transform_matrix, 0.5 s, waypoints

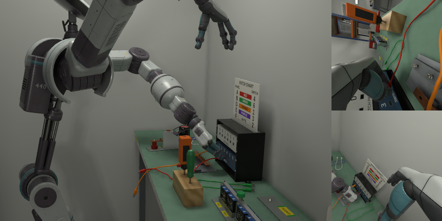R 500 -334 1456, 0 0 -100, 100 0 0, 119, tips 21 -14 152, 30 130 154, 6 130 155. L 650 -216 962, 67 -27 -70, 40 92 3, 0, tips 23 -45 153, 24 -73 156, 9 -56 78. Base. Camera -346 -1419 1470, 50 85 -19, 86 -50 2
right matrix: 0.000 1.000 -0.003 0.500 1.000 0.000 -0.001 -0.334 -0.001 -0.003 -1.000 1.456; gripper: 0.119; thumb: 0.021 -0.014 0.152; index: 0.030 0.130 0.154; middle: 0.006 0.130 0.155
left matrix: -0.629 0.402 0.665 0.650 0.296 0.915 -0.273 -0.216 -0.718 0.026 -0.695 0.962; gripper: 0.000; thumb: 0.023 -0.045 0.153; index: 0.024 -0.073 0.156; middle: 0.009 -0.056 0.078
base: 0.000 0.000 0.000

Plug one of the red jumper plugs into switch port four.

right matrix: 0.000 1.000 -0.002 0.500 1.000 0.000 -0.001 -0.334 -0.001 -0.002 -1.000 1.457
left matrix: -0.641 0.403 0.653 0.652 0.299 0.915 -0.271 -0.218 -0.707 0.021 -0.707 0.963; thumb: 0.025 -0.059 0.150; index: 0.026 -0.059 0.151
